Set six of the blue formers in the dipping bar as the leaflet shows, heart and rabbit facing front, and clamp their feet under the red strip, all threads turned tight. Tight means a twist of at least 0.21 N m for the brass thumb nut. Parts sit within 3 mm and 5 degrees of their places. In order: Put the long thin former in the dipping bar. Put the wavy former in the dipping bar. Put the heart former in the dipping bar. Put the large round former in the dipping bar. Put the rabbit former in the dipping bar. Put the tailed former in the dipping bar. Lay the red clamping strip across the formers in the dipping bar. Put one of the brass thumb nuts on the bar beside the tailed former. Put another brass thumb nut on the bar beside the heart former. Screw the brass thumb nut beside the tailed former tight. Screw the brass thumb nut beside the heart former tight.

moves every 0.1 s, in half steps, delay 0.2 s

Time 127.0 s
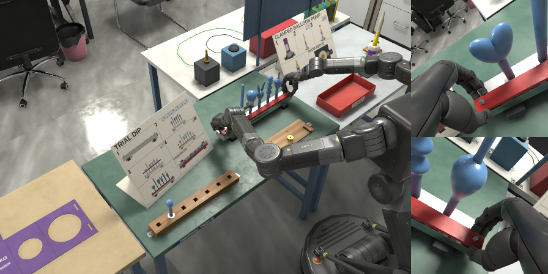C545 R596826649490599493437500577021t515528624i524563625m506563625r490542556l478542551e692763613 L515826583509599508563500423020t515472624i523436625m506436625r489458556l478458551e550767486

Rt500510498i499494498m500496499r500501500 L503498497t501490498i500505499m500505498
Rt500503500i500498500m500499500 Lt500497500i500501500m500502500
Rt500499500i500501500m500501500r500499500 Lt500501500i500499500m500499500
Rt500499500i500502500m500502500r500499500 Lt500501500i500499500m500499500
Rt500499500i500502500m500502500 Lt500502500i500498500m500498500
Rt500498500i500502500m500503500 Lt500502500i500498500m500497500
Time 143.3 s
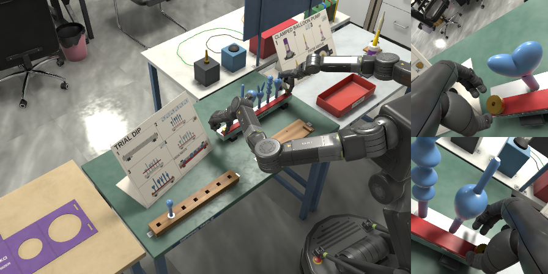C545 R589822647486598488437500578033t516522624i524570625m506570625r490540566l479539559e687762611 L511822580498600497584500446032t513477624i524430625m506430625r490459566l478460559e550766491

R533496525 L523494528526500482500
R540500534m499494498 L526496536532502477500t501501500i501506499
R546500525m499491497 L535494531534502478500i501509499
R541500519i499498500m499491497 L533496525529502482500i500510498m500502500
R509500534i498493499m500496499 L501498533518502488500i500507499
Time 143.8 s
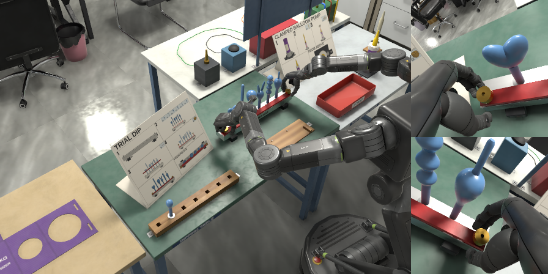C545 R596822646485598488437500577035t516524624i525572625m507575627r490540566l479539559e697761616 L517822581507599512585500447035t514476624i524424626m506429625r490459566l478460559e550766484

R476500550i498490499m500501501 L462500538506502495500i500500501m500511498e502506544
R463498530 L453498522494500505500i500497501m500508499
R469498497i500500501m500502501 L472498494482500512500m500501500
R476498473i500502500 L487498472474500518500m500498500
R471496467 L487494464469500522500t498499500
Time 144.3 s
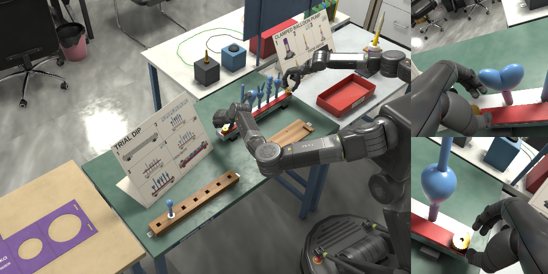C545 R597822654485598488437500578030t516524624i524568625m506569625r490540566l479539559e693761614 L515822589514596523584500446029t515476624i524432626m506432625r490459566l478460559e551768489

R462498472t506501501 L477496468469500522500t495498500
R462498474t509504501 L474496474472500520500t493495500
R493498462t510510500e508492507 L505500468483500511500t494493499
R530498451t506510499e552486530 L544500462t498495499
R546498468t500502499 L552496476506500495500t501499500
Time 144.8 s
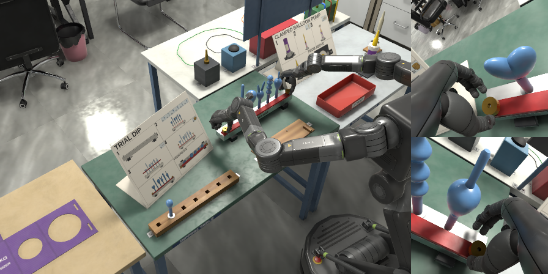C545 R590822649486598488437500578038t513517625i524570625m506569625r490540566l479539559e687762611 L511822582499600500584500446034t515479625i524431626m506430625r490459566l478460559e550766492

R540496499t497499500 L535492505517500489500t502501500
R533498525 L521496529528500480500
R540500534m499494498 L526496538534502478500i501507499
R547500527m499491497 L536496532534502478500i501509498
R545498515m499491497 L537496521527502483500i500509498
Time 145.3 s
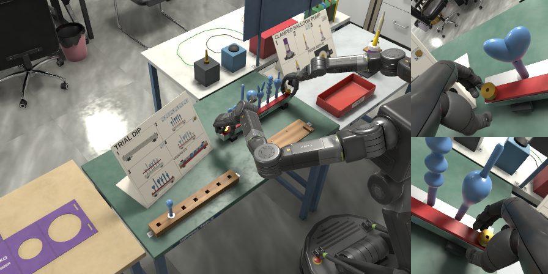C545 R595822644485598488436499577034t516525624i524570625m507576627r490540566l479539559e695760616 L516822579504600506585500447034t515476624i523424626m506430625r490459566l478460559e550766485

R532498505i499493500m499496499 L532498511518502488500i499506499m501507499
Ri498490499m500501501 Li500500501m501511498
Ri499490499m500503501 Li500497501m500512498
hold
Ri500493499 Lm499509497
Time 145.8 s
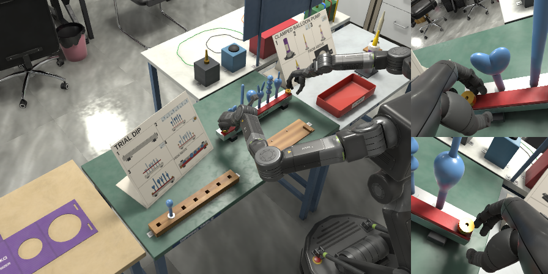C545 R603822649485598488437500578031t515524624i524573626m506567624r490540566l479539559e702760618 L523822585515596524584501446032t515476624i524433625m507425626r490459566l478460559e551767482

R502498493i500493499 Lm499508497
hold
Lm498507498
Lm498507498
R489498506i501496499 L484496503
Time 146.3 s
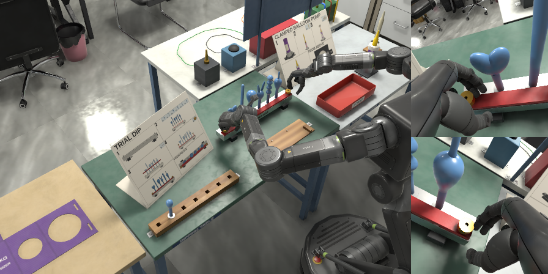C545 R603822649485598488438500578031t515524624i523569626m506570625r490540566l479539559e702760618 L523822586516596525584500445031t515476624i524430626m507430625r490459566l478460559e551767482

R467498532 L453496522
R454498539 L440496525495498504500
R463498517i501502500 L455496508488498510500m499501499
R474500487i500504501 L482496487478498515500m500496501
R476498473i500504501 L489494470471498521500m501494502e496484514
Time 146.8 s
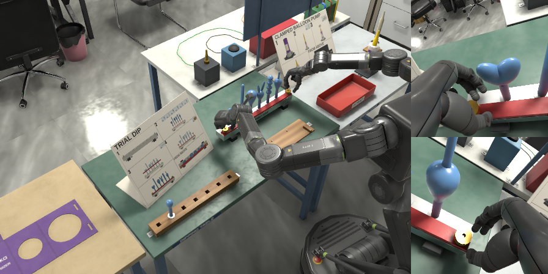C545 R598822653486598488437500578029t515524624i524565625m506570625r490540566l479539559e694761615 L516822588515596524584500446028t515476624i524430626m506436624r490459566l478460559e551768487

R466498471t505503500 L481496469468500523500t496498500
R459498474t508503500i500502500 L470496473469500522500t494497500
R469498468t511507500e478494489 L485500471477500516500t493494499m500499500
R505498452t511512499e527486517 L521500463t495491498
R538498454t503506499 L549500466500500500500t500496499
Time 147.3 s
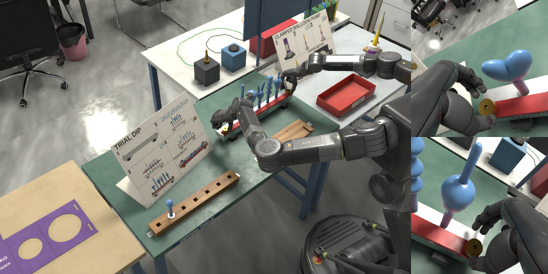C545 R592822650486598488437501578040t509515625i524569625m506570625r490540566l479539559e688762611 L512822583501600502584500446037t517482625i524430626m506431625r490459566l478460559e550766491

R545496479t498500500 L545494489511500494500t502500500
R536494512 L527492517520500487500t502502501
R535498531m500495499 L522496534529502479500i500505499
R542500533t499499500m499492498 L529496536534502478500i501508499
R545498521t499499500m499490498 L537496527532502479500i501510499
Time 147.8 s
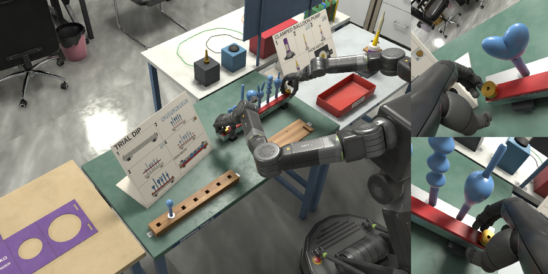C545 R594822643485598488436499577034t516525624i524570625m507576627r490540566l479539559e695760615 L516823578501600503585501447033t514475624i523424626m506430625r490459566l478460559e550765485

R530498522i499496499m499492498 L523496528525502483500i500509498
R495498542i498491499m500498500 L483498537i500503499m501509498
R467500545i498490499m500502501 L455498533502500499500i500498500m500511498
R461500518i499498500 L459498510491500508500m500504499
R472502487i500501500m500502500 L479500483478500515500m500499500
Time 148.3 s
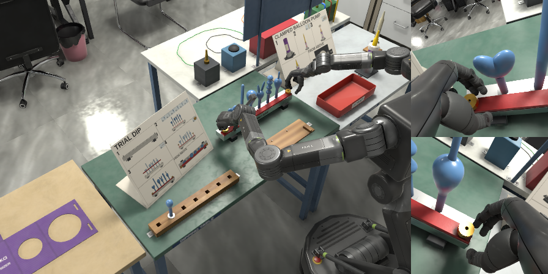C545 R601822651485598488437500578030t515524624i524571625m506567625r490540566l479539559e699760617 L520822587515596524584500446030t515476625i524434624m506428626r490459566l478460559e550767485

R475496469 L488494469471500521500
R469496468t504501500 L484494467468500523500i500499500
R460496473t508502501 L473496473471500521500t494497498
R471498470t511506500e478494489 L485498471477500516500t493494498
R505498452t511511500e527486517 L521500463t495492498e495488478
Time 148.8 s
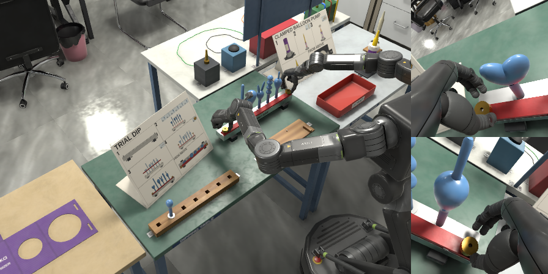C545 R594822651486598488437500578036t507519624i523569625m506570625r490540566l479539559e690761612 L513822585504600507584500446036t520481626i524431625m506430625r490459566l478460559e550766491

R537500453t504507499 L549498466498500501500t499496499
R545496479t499501500 L545492489512500493500t502500500
R536494512t497499500 L528492516522500485500t502501501
R535498531t497498500 L523496532529500479500i500505500
R543500532m499493498 L532496536534502478500i500507499
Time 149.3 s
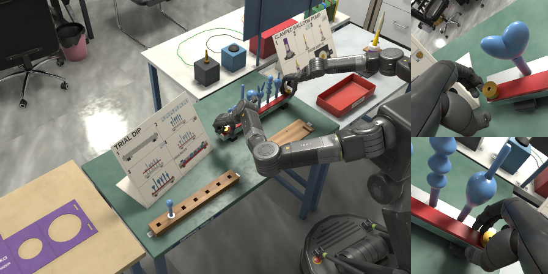C545 R594822642485598488437500578031t518526624i524569625m507574626r490540566l479539559e694759615 L516822577499600499584501446032t513475623i524426626m506430625r490459566l478460559e550764486

R546498522m499491498 L537496530532502479500i500510499
R532498523m499492498 L523498528526502484500i500509499
R494498543i498491499m500498499 L482498535i500504500m500509499
R465498543i499491499m500501500 L454498532500502500500i500499500m500510498
R461500518i500498500m500502501 L458498511488500507500i500497500m500503499
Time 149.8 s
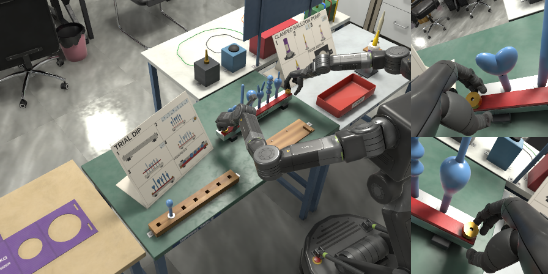C545 R601822649485598488437500578033t515524624i525576626m506568625r490540566l479539559e700759618 L521822585514596523584500446033t515476624i524432625m507423626r490459566l478460559e550766483

R472502487i500501500m500502501 L479500483478500515500m500499500
R475498472e476494489 L489496468471500521500
R469496468 L482496465468500523500
R460498473t508502501 L473496473471500521500t494498499
R472500468t511506501 L485498471477500516500t493494499
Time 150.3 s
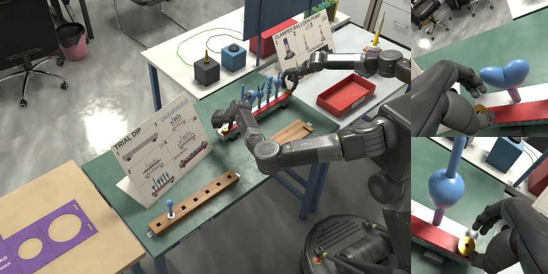C545 R595823653486598488437500578033t509522624i523569625m506570625r490540566l479539559e691760613 L514823586508599512584500446033t520478625i524431625m506431625r490459566l478460559e550766490

R505500452t511512500 L521500463t494492498
R538498454t503507499 L549500466500500500500t498496499e495488458
R545494482t499501499 L545494489512500493500t501500500
R536494512t497498500 L528490516522500485500t502501501
R535498528 L523496532529500479500
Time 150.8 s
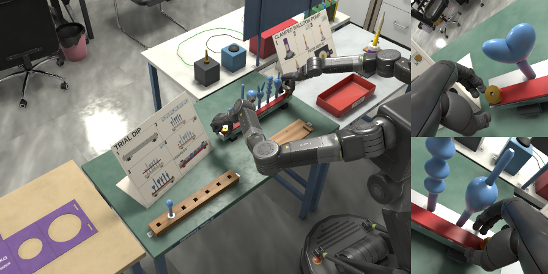C545 R592823643486598488437500578030t518525625i523570625m506570625r490540566l479539559e692759614 L514823577498600497584500446030t513475624i524430625m506430625r490459566l478460559e550765487

R542498530m499492498e526494510 L530494537534502478500i501507499
R545498521m499490497e530492512 L537496527531502481500i501510499
R530498525m499491497e508496504 L523496528526502484500i500509499
R495500542i498491499m500498499e462508484 L483498537i500503500m501509499
R467498545i499491499m500502501 L455496533502500499500i500498500m500510498
